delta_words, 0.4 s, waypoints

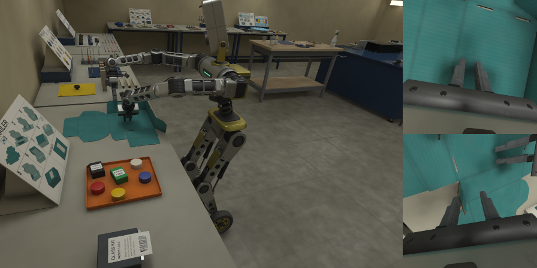R -471 615 1412, 15 91 -38, 34 -41 -84, 40. L -371 690 1300, -20 86 47, 92 1 39, 19. Base. Camera 708, 4 50 86, 100 -9 0

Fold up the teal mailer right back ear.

R right 22 down 23 near 57 tipnear 2 tipright 1 L right 3 down 13 near 1 tipright 1 open 1 B500500500
